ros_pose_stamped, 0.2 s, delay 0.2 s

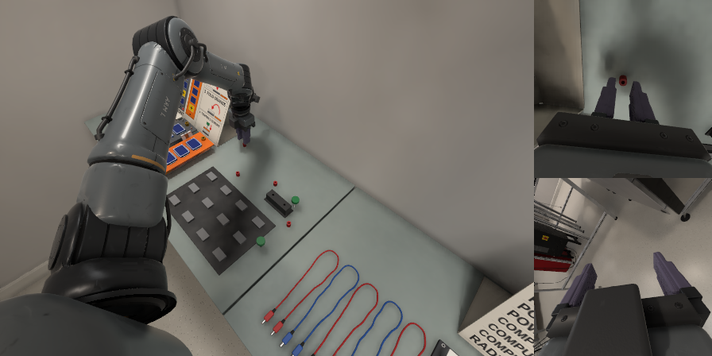R -417 -257 950, -78 -20 -59, 15 86 -49, 94. L 321 770 823, 0 0 -100, 42 -91 0, 25. Base. Head 72 52. Camera 184 72 1462, 20 59 -78, 95 -32 0
right_pose: {position: {x: -0.4167, y: -0.2569, z: 0.9496}, orientation: {x: -0.177, y: -0.874, z: 0.197, w: 0.408}}
right_gripper: {position: 0.0940}
left_pose: {position: {x: 0.3207, y: 0.7704, z: 0.8231}, orientation: {x: -0.976, y: -0.216, z: -0.001, w: 0.001}}
left_gripper: {position: 0.0247}
base: {forward: 0.0000, left: 0.0000, turn_left: 0.000}
head: {pan: 1.248, tilt: 0.902}

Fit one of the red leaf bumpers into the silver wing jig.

right_pose: {position: {x: -0.4164, y: -0.2568, z: 0.9494}, orientation: {x: -0.177, y: -0.874, z: 0.197, w: 0.408}}
left_pose: {position: {x: 0.3214, y: 0.7708, z: 0.8007}, orientation: {x: -0.977, y: -0.215, z: -0.002, w: 0.001}}
